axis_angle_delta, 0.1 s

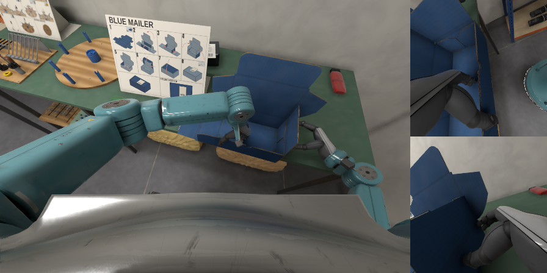R 381 -318 873, 35 85 -39, 94 -34 10, 70, tips 13 7 125, 21 92 125, 4 91 125. L 369 -91 847, -7 44 -89, -31 84 44, 96, tips 22 -6 124, 22 -116 120, 2 -123 123. Base. Head 0 63. Camera 121 0 1368, 45 0 -89, 0 -100 0

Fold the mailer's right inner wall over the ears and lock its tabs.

right position: -0.7 0.9 0.7; rotation: -0.52 -0.85 0.05 9.4; gripper: 7.8; thumb: 0.7 -0.9 0.0; index: 0.0 0.0 0.0; middle: 0.0 0.0 0.0
left position: -0.2 0.6 -1.0; rotation: 0.87 0.50 -0.02 3.7; gripper: 9.5; thumb: -0.1 -0.2 0.0; index: 0.0 -0.2 0.0; middle: 0.3 0.0 0.1
base: 0.0 0.0 0.0
head: 0.0 -0.1
